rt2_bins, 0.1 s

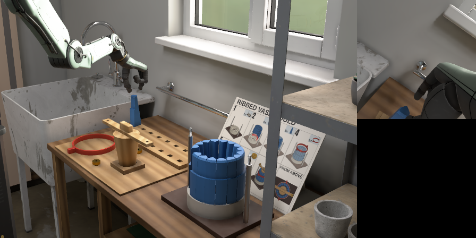R 792 188 211, 7 6 -100, 96 -27 6, 22, tips 19 28 148, 20 85 150, 8 52 89, -13 48 79. Camera -701 -1155 814, 75 56 -35, 59 -80 0

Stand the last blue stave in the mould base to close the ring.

0 129 129 126 128 128 128 208 128 128 128 128 128 128 128 128 128 128 128 128
